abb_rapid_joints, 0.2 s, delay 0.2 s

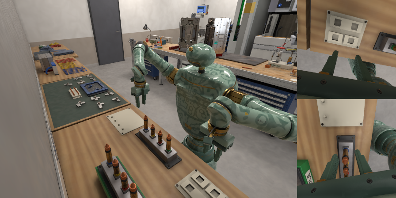R joints 152 30 -127 111 154 -85 161, 441 -146 216, 1 0 -100, -97 -23 -1, 40. L joints 126 69 -94 114 154 -130 94, 424 340 208, 0 -1 -100, 1 -100 1, 40. Torso joints 263. Base. Camera 865 565 700, -49 -73 -48, -82 57 -2
T_ROB_R: MoveAbsJ [152.0,30.1,-127.3,110.8,153.7,-85.1,161.3], vmax, fine, tool0;
T_ROB_R: g_MoveTo 40.2;
T_ROB_L: MoveAbsJ [125.6,69.5,-94.1,114.3,153.5,-129.9,94.0], vmax, fine, tool0;
T_ROB_L: g_MoveTo 40.3;
Set_torso [262.9];
Set_base [0.0,0.0,0.0];

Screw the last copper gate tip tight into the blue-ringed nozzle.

T_ROB_R: MoveAbsJ [149.7,50.8,-124.8,115.7,149.2,-100.4,148.0], vmax, fine, tool0;
T_ROB_L: MoveAbsJ [125.3,69.4,-94.1,114.3,153.2,-129.7,93.8], vmax, fine, tool0;
Set_torso [264.2];
Set_base [0.1,0.0,0.0];
